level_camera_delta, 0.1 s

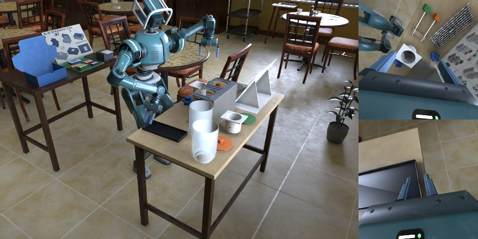R -191 979 1616, -33 78 -53, -85 0 53, 30. L 219 703 2094, 0 100 0, 97 0 -22, 110. Base. Camera 1009, 0 51 86, 100 -1 0

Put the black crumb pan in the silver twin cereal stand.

R497507495500500500500 L500500500 B500500500
